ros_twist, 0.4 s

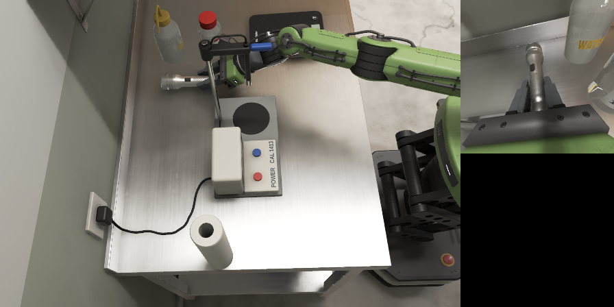R 735 -217 30, 87 0 -49, 0 -100 -1, 30. Camera 591 451 971, 7 -42 -90, -100 1 -8

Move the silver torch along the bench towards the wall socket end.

twist: {linear: {x: -0.056, y: 0.002, z: 0.081}, angular: {x: 0.00, y: 0.00, z: 0.00}}
gripper: {position: 0.000}
